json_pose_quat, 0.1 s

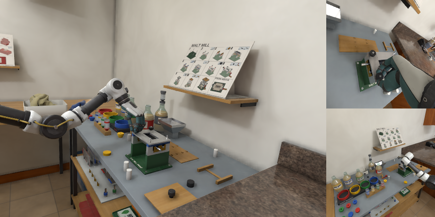R 586 -541 149, 0 0 -100, 30 -95 0, 14, tips 9 32 123, 24 60 125, 3 62 125, -13 56 122, -28 57 109. Base. Camera -219 -1048 471, 89 41 -22, 43 -90 8
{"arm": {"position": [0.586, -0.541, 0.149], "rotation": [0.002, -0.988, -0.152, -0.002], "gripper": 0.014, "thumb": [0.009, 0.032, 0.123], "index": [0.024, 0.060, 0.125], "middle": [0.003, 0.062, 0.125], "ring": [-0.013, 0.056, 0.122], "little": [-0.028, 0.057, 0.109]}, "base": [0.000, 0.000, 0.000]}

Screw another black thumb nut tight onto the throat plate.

{"arm": {"position": [0.585, -0.544, 0.150], "rotation": [0.001, -0.998, -0.061, 0.003], "gripper": 0.000, "thumb": [0.026, 0.072, 0.102], "index": [0.020, 0.036, 0.114], "middle": [0.005, 0.047, 0.119], "little": [-0.027, 0.057, 0.109]}}
